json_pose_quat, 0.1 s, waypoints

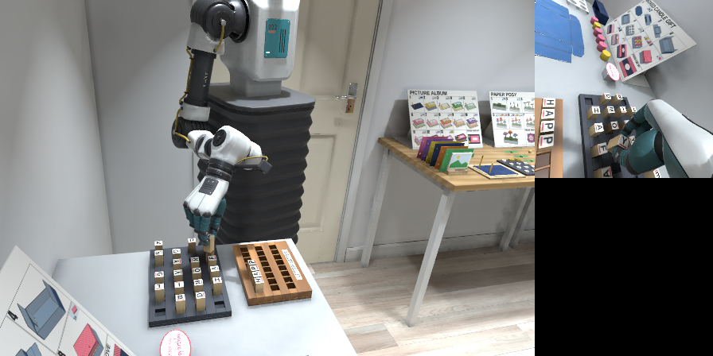R 370 -374 86, 2 -3 -100, 51 -86 4, 5, tips 15 32 124, 16 60 126, 7 45 63, -10 42 56, -22 41 51. Base. Camera 1031 -716 578, -73 55 -41, 57 82 7
{"arm": {"position": [0.370, -0.374, 0.086], "rotation": [0.020, 0.964, 0.264, 0.007], "gripper": 0.005, "thumb": [0.015, 0.032, 0.124], "index": [0.016, 0.060, 0.126], "middle": [0.007, 0.045, 0.063], "ring": [-0.010, 0.042, 0.056], "little": [-0.022, 0.041, 0.051]}, "base": [0.000, 0.000, 0.000]}

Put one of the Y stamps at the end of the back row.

{"arm": {"position": [0.396, -0.330, 0.084], "rotation": [0.022, 1.000, 0.008, -0.002], "gripper": 0.000, "thumb": [0.016, 0.044, 0.121], "index": [0.018, 0.048, 0.122], "middle": [0.007, 0.045, 0.062], "ring": [-0.009, 0.041, 0.057], "little": [-0.021, 0.040, 0.051]}, "base": [0.000, 0.000, 0.001]}
